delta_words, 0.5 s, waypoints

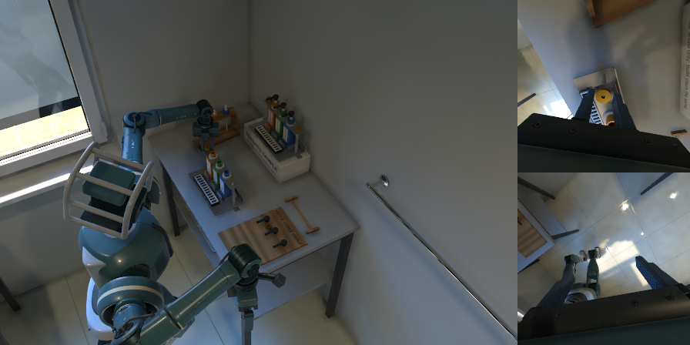R -23 1168 642, 0 100 0, 16 0 -99, 110. L -212 1488 1594, 0 100 0, 100 0 -2, 32. Base. Camera 1640, 1 72 69, 100 -1 0

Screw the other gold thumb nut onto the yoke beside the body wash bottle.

R right 0 L right 62 up 33 near 78 ccw 11 open 6
